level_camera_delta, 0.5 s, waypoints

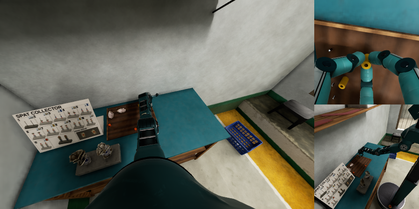R -87 738 606, -2 98 17, -12 17 -98, 9, tips 0 -12 153, 10 6 153, -13 7 153. Base. Camera 785, 0 77 64, 100 0 0

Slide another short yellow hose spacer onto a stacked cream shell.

R500470499500500500491t500515491i480488486m520488486 B500500500
